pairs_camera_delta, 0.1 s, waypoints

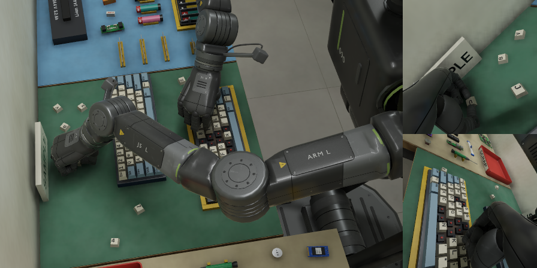R 9 -19 1326, 0 59 81, -34 76 -56, 0, tips 21 44 80, 18 42 122, 6 44 74, -10 41 66, -23 39 60. L -272 66 1322, 1 58 82, 100 -1 -1, 4, tips 17 -33 107, 18 -60 108, 7 -43 74, -10 -41 66, -22 -40 59. Base. Camera 1115, -1 -58 -82

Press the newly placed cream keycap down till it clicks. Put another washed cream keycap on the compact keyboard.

R: position x=+2 y=+6 z=+15 rotation rx=+1.0 ry=+1.1 rz=+0.4 thumb thumb_x=+0 thumb_y=+0 thumb_z=+0 index index_x=-1 index_y=+7 index_z=+3 middle middle_x=+0 middle_y=+0 middle_z=+0 ring ring_x=+0 ring_y=+0 ring_z=+0 little little_x=+0 little_y=+0 little_z=+0 | L: position x=+0 y=+0 z=+0 rotation rx=-0.1 ry=-0.1 rz=-0.3 grip=+1 thumb thumb_x=+0 thumb_y=+1 thumb_z=-1 index index_x=+0 index_y=+1 index_z=-1 middle middle_x=+0 middle_y=+0 middle_z=+0 ring ring_x=+0 ring_y=+0 ring_z=-1 little little_x=+0 little_y=+0 little_z=-1 | base forward=+1 left=+0 turn_left=+0.0
